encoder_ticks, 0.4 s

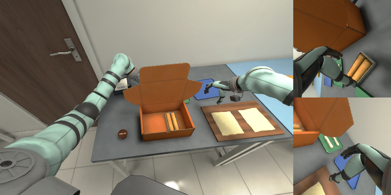R joints 80 54 -75 85 100 -49 15, 596 -124 918, 0 2 -100, 69 73 2, 62, tips 13 2 105, 17 76 105, 3 76 105. L joints 50 30 -6 67 116 -121 -65, 572 210 877, 33 -18 -93, 47 88 0, 78, tips 13 5 105, 18 -85 105, 4 -86 105. Torso joints 240. Base. Head 20 42. Camera 140 29 1362, 61 25 -75, 34 -94 -4
2953,2659,1198,3018,3181,1485,2215,62,13,2,105,17,76,105,3,76,105,2612,2388,1976,2815,3372,669,1303,78,13,5,105,18,-85,105,4,-86,105,240,0,0,2048,2275,2525

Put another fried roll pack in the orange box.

2953,2659,1198,3019,3181,1485,2216,62,13,2,105,17,76,105,3,77,105,2620,2334,1988,2696,3269,738,1168,64,13,-3,105,18,-79,106,4,-78,105,240,0,0,2048,2274,2524
